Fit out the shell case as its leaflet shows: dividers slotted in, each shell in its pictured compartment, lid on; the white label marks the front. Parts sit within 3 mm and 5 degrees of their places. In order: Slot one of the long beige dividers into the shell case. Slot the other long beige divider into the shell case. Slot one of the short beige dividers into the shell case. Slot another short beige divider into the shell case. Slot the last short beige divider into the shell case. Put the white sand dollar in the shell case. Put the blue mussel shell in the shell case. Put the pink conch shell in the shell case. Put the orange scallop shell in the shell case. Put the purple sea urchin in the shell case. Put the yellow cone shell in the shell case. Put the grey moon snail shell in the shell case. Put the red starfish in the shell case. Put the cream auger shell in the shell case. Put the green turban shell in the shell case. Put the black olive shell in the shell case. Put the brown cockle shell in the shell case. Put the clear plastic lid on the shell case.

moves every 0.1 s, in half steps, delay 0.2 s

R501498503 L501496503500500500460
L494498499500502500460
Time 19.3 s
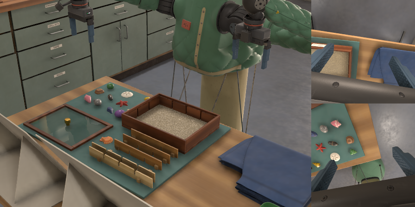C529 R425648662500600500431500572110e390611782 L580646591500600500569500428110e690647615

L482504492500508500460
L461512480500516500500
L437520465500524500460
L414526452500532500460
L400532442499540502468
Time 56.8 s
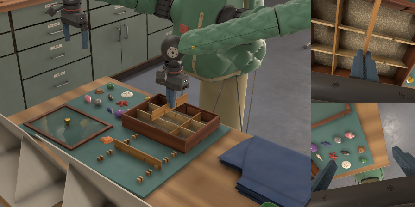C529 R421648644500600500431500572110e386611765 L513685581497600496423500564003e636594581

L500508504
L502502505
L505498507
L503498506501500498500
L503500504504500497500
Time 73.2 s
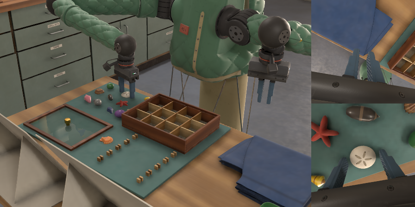C529 R469705646500600500436500577062e388632741 L581653532500600500409500540016e683637595

hold
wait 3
R501500503500500500494
hold
hold
Re502514492
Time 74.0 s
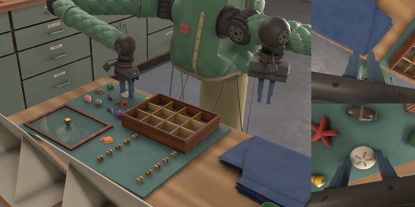C529 R469705646500600500436500577048e388632741 L581653532500600500409500540016e683637595

Re499534493
Re499546493
Re499550493
Re498554495
R500490500
R501474498
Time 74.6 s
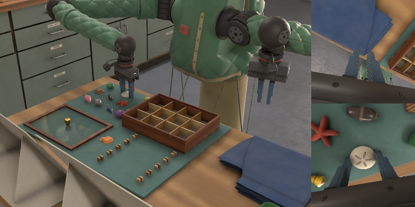C529 R470705646500600500436500577048e387642742 L581653532500600500409500540016e683637595

R512444482502504501500
R525418459502508501500e526442446
R541420431503514502500e544436413
R554436407503518502500e559452391
R562464393504520500500
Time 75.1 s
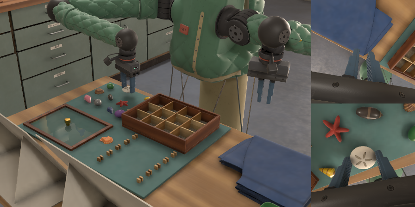C529 R473693640499600501440499580048e392632732 L581653532500600500409500540016e683637595

R564482385504522500500
R564494385502522501500
R566498386501522503500
R566498386503522504500
R563498387503522502500
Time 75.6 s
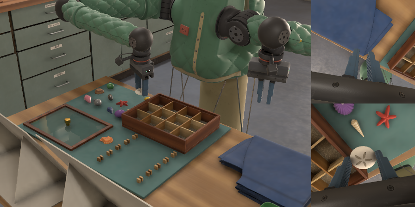C529 R491687607499600507458494591048e412629702 L581653532500600500409500540016e683637595

R564496385502522501500e607502399
R563498387501520503500
R564496385503522504500
R563500387503522504500
R559498395503520504500
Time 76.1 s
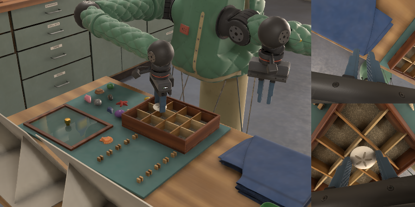C529 R508687576499599512477488597048e440629676 L581653532500600500409500540016e683636595

R553498406500518504500
R539496430500514504500
R523496458499508502500
R510496483
R500498496
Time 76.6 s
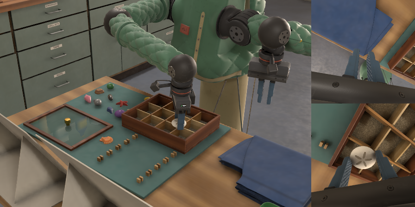C529 R520687555498599515491485598048e467630662 L581653532500600500409500540016e683636595

hold
hold
R502496505
R502498508
R502510508
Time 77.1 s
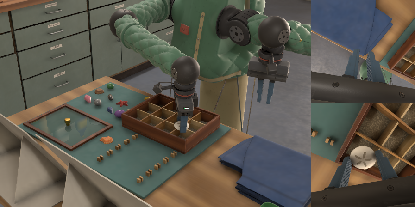C529 R521687553498599514491486599048e468631662 L581653532500600500409500540016e683636595

R502522505
R501526503
R499522502
R500516504
R500510504
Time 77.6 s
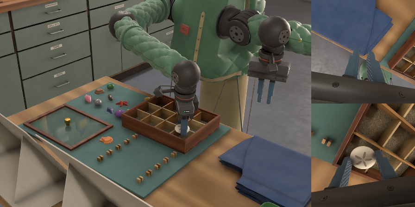C529 R521692554499599514491486599048e467633661 L581653532500600500409500540016e683636595

R500502500e526530487
R500498496e527544488
R499502497491500500500e505540496
R499504502482500499500
R498504503480500498500
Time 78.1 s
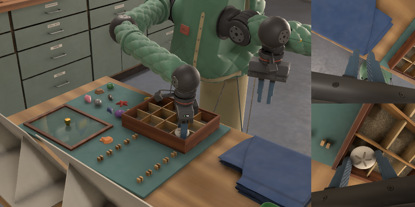C529 R521694553499599513491486599048e466639661 L581653532500600500409500540016e683636595

R498506503485502498500 L500496504
R500508504491502500500
R501510507496500500500
R501512507
R500516504
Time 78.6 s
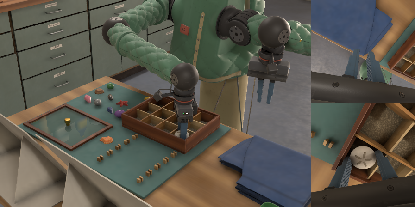C529 R521696553499600500492499600048e459640664 L581653532500600500409500540016e683636595

R500516504
R500512504
R500504504
R500500504500500500510
R500498504500500500505
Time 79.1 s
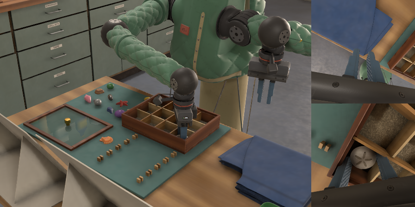C529 R521701553500600500491500600048e459642664 L581653532500600500409500540016e683636595

hold
hold
hold
hold
hold
hold
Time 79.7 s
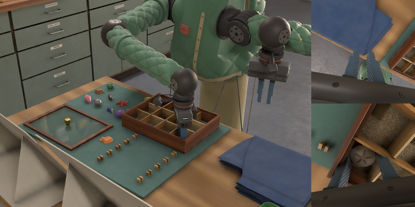C529 R521701553500600500491500600050e459642664 L581653532500600500409500540016e683636595

hold
hold
R500498504500500500492
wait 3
R500492504
R500480504
R501458503
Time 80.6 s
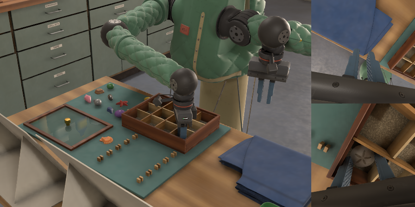C529 R521701554500600500491500600042e458642665 L581652532500600500409500540016e683636595

R501436503
R495428509500504500500
R486442517500510500500
R468460533500518500500
R447482550500528500500
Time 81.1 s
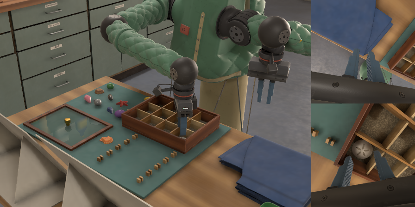C529 R520688555500600500494500600042e457635666 L581652532500600500409500540016e683636595

R428492567500540500495
R414496580500548500500
R412496584500552500500
R407496588500554500500
R410498587501552498500
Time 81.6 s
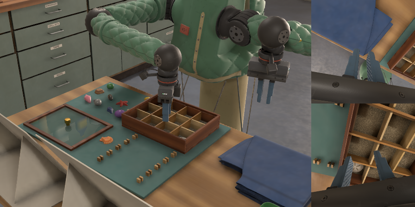C529 R501685572499600499531501595037e434632680 L581652532500600500409500540016e683636595

R408498586501554498500
R407498588500554500500
R407496588502554501500
R407496588503554499500
R411496585501552498500
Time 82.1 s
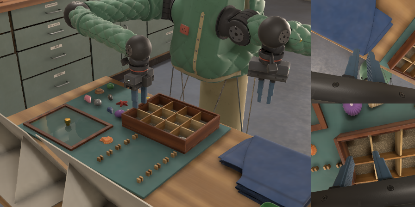C529 R477685594499600499572501570037e410631703 L581652532500600500409500540016e683637595

R416498581500548500500
R426498571500544500500
R442498555502534501500
R462498536502522501500
R478498522500512500500
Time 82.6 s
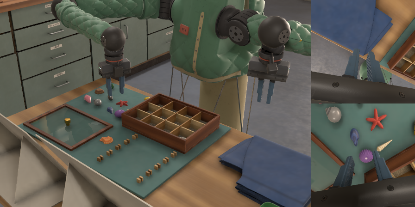C529 R458685612500600499593501537037e396631724 L581652532500600500409500540016e684637595

hold
hold
R501496503
hold
hold
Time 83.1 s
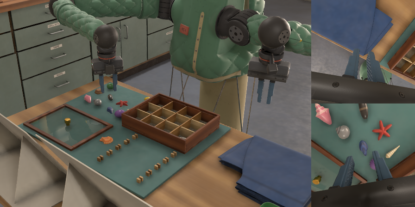C529 R454685616500600500595500530037e394631728 L581653532500600500409500540016e683637595

R499512502
R500528500
R501546498
R500554496500498500500
R500558496
R502552497500498500500
